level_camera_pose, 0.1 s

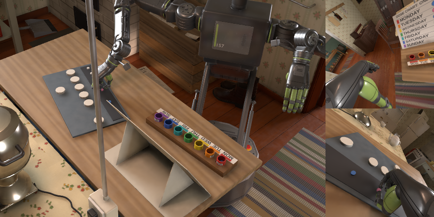R -234 1251 1508, -4 100 -1, -89 -4 -46, 1, tips 17 35 106, 18 57 108, 7 43 70, -10 40 62, -21 39 56. L 493 977 1163, 0 100 0, 26 0 96, 96, tips 15 12 123, 21 -106 124, 4 -106 125, -13 -107 122, -28 -104 102. Base. Camera 1262, 3 67 74, 100 -4 0
R442813627496600499411496454001t500500500i500500500m500500500r500500500l500500500 L623744541500600500526500596096t500500500i500500500m500500500r500500500l500500500 B500500500

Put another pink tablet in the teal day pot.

R442813627496600499411496454000t500504499i500497499m500500497r500500497l500501498
